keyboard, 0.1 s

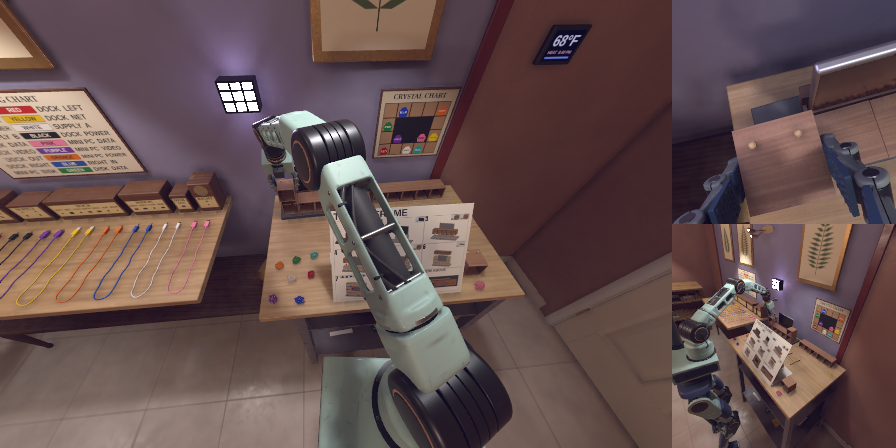R -196 550 692, -4 94 34, 99 0 13, 65. Base. Camera 706, 0 74 67, 100 0 0

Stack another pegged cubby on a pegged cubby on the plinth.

> x8
